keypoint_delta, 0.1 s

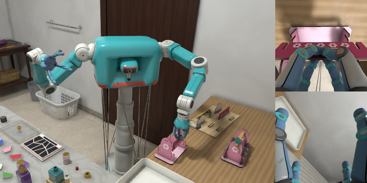R -364 372 1036, 75 7 -65, -60 -35 -72, 126, tips 0 -73 123, 72 0 123, 0 72 123, -72 0 123. L 260 730 1010, 0 100 0, 15 0 -99, 2, tips 0 6 122, 7 0 123, 0 -9 122, -9 0 123. Base. Camera 853, 2 42 91, 100 -4 0

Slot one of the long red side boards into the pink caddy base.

R500500500500500500500500500 L500508501500501503502501494t500473476i461500455m499539458r539500456 B500500500
